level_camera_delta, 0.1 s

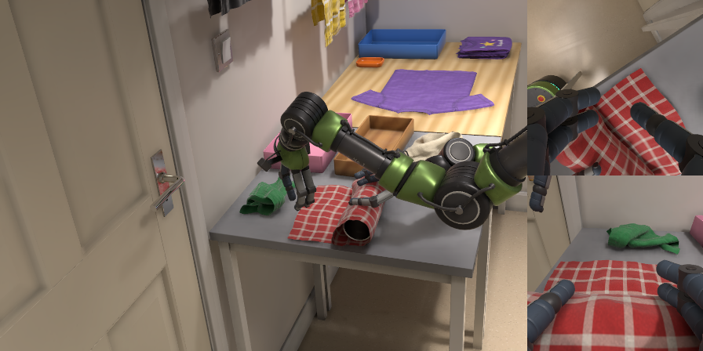R 142 766 1331, -92 25 31, 29 -10 95, 74, tips 0 -46 146, 12 45 147, -12 46 147. L -7 721 1242, 0 100 0, -46 0 89, 27, tips 0 23 145, 12 -22 147, -12 -22 147. Base. Camera 849, -5 47 88, 99 11 0

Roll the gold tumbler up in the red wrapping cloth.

R491507503500500499501t500500500i500500500m500499500 L499500500500500500501t500501500i500499500m500500500 B500500500
